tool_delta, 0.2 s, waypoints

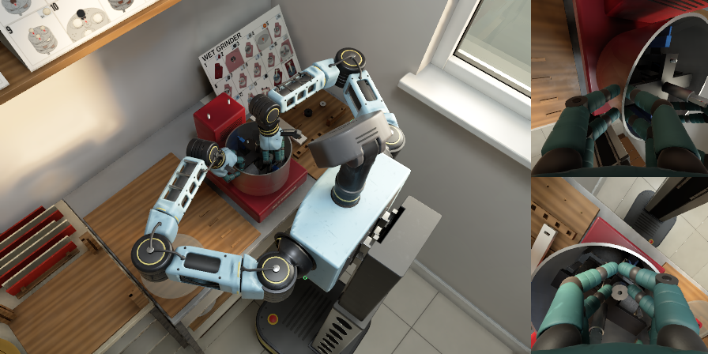R 41 1089 742, 16 99 -2, -11 -1 -99, 0, tips 19 -8 127, 19 6 126, -19 18 131, -19 -17 131. L -87 1099 703, 32 89 34, 62 -46 63, 0, tips 19 8 131, 19 -6 130, -19 -6 130, -19 8 131. Base. Camera 1311, 1 85 52, 100 -1 0

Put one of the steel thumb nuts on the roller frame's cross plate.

R499503500497500516500t500501500i500499500m500483493r500517493 L500499498499500500500t500484492i500520488m500519490r500475484 B500500500
